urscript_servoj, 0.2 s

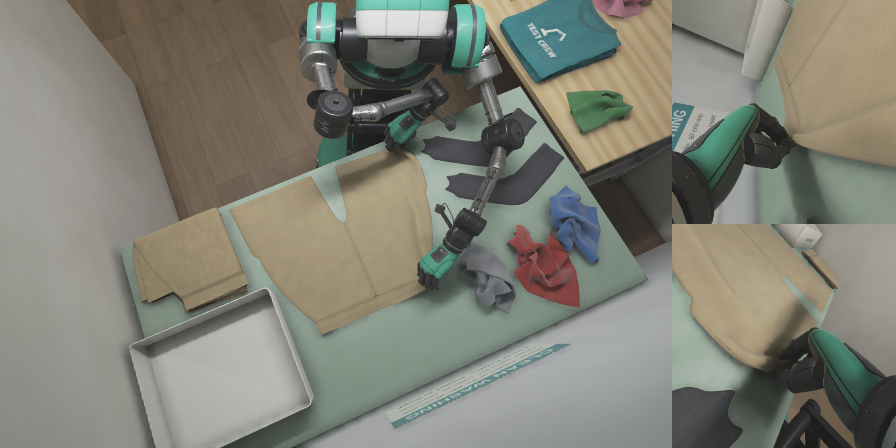R joints 117 -6 -100 116 -90 114 -8, 317 48 16, 2 -4 -100, 61 -79 5, 0, tips 16 46 121, 20 61 125, 4 60 125, -13 55 122, -28 57 109. L joints 79 28 -48 71 61 -57 -39, 749 131 41, 42 13 -90, -49 86 -10, 0, tips 16 -46 121, 18 -59 125, 4 -55 124, -12 -52 122, -27 -53 109. Torso joints 135. Base. Camera 940 -112 1206, -29 -3 -96, -4 100 -2
servoj([2.0494, -0.1082, -1.7503, 2.0211, -1.5652, 1.9905, -0.1439]) # right
rq_move(255) # right
set_thumb([0.016, 0.046, 0.121]) # right
set_index([0.020, 0.061, 0.125]) # right
set_middle([0.004, 0.060, 0.125]) # right
set_ring([-0.013, 0.055, 0.122]) # right
set_little([-0.028, 0.057, 0.109]) # right
servoj([1.3825, 0.4859, -0.8438, 1.2372, 1.0587, -1.0027, -0.6802]) # left
rq_move(255) # left
set_thumb([0.016, -0.046, 0.121]) # left
set_index([0.018, -0.059, 0.125]) # left
set_middle([0.004, -0.055, 0.124]) # left
set_ring([-0.012, -0.052, 0.122]) # left
set_little([-0.027, -0.053, 0.109]) # left
set_torso([0.135])
set_base([0.000, 0.000, 0.0000])

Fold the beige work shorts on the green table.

servoj([2.0731, -0.0571, -1.7091, 2.0526, -1.5416, 2.0032, -0.1669]) # right
set_thumb([0.019, 0.069, 0.108]) # right
set_index([0.020, 0.041, 0.117]) # right
set_middle([0.004, 0.051, 0.121]) # right
set_little([-0.028, 0.056, 0.109]) # right
servoj([1.4071, 0.4691, -0.8540, 1.2214, 1.0438, -1.0282, -0.6669]) # left
set_thumb([0.019, -0.070, 0.108]) # left
set_index([0.020, -0.040, 0.117]) # left
set_middle([0.005, -0.048, 0.121]) # left
set_ring([-0.012, -0.053, 0.122]) # left
set_base([0.000, 0.000, 0.0001])
